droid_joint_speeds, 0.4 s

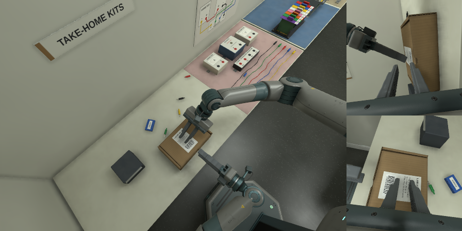R joints 59 28 -68 93 79 -65 -36, 632 5 104, 5 57 -82, 100 1 7, 27. L joints 32 18 -92 121 -49 -100 -9, 519 7 117, 98 1 -19, -19 0 -98, 31. Torso joints 754. Base. Camera 483 179 867, 33 -27 -90, -71 -70 -5

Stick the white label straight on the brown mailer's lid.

[-0.07, 0.04, -0.03, 0.08, -0.06, 0.05, 0.04, 0.80, -0.08, 0.49, 0.13, 0.38, -0.01, 0.16, 0.00, 0.53, 0.000, 0.000, 0.000, 0.000]
